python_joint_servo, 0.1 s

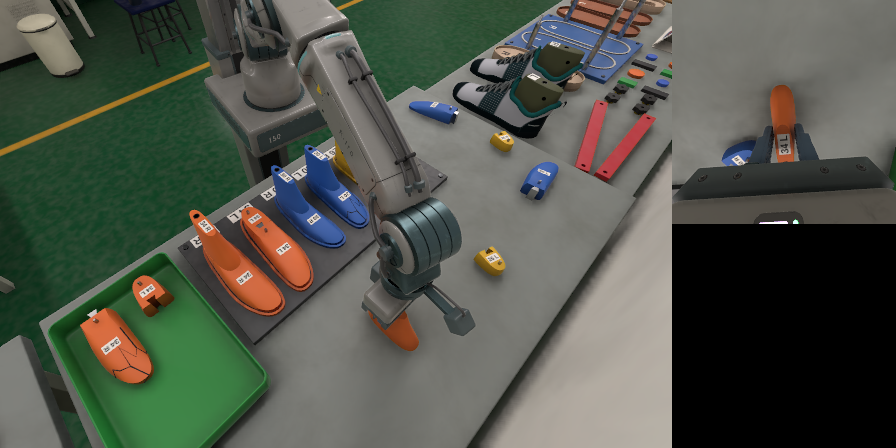R joints 17 57 12 61 -11 64 -15, 711 -137 36, -1 0 -100, 16 -99 0, 29. Torso joints 515. Base. Camera 830 -324 563, -49 33 -81, 57 82 -1
arm.servo_j([0.305, 0.990, 0.204, 1.056, -0.197, 1.118, -0.260])
arm.gripper.move(0.029)
torso.move(0.515)
base.move(0.000, 0.000, 0.000)

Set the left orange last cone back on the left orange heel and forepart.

arm.servo_j([0.312, 0.959, 0.206, 1.080, -0.194, 1.124, -0.263])
arm.gripper.move(0.019)
